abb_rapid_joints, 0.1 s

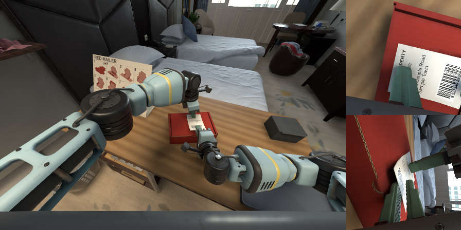R joints 79 39 -91 128 -17 -85 -1, 502 -116 92, 94 7 -35, 35 3 94, 10. L joints 111 -13 -98 37 100 -73 -38, 598 -108 85, 1 -21 -98, -100 -7 0, 0. Torso joints 421. Base. Head 0 47. Camera 185 0 529, 68 0 -73, 0 -100 0
T_ROB_R: MoveAbsJ [78.7,38.8,-91.1,128.0,-16.8,-85.3,-0.6], vmax, fine, tool0;
T_ROB_R: g_MoveTo 10.0;
T_ROB_L: MoveAbsJ [110.8,-12.8,-97.5,37.0,100.3,-72.9,-37.5], vmax, fine, tool0;
T_ROB_L: g_MoveTo 0.0;
Set_torso [420.8];
Set_base [0.0,0.0,0.0];
Set_head [0.0,46.9];

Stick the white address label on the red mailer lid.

T_ROB_R: MoveAbsJ [78.5,39.3,-91.0,129.6,-17.0,-86.5,-0.9], vmax, fine, tool0;
T_ROB_L: MoveAbsJ [110.3,-13.2,-97.6,36.1,100.3,-72.7,-38.1], vmax, fine, tool0;
Set_base [0.1,-0.1,0.0];
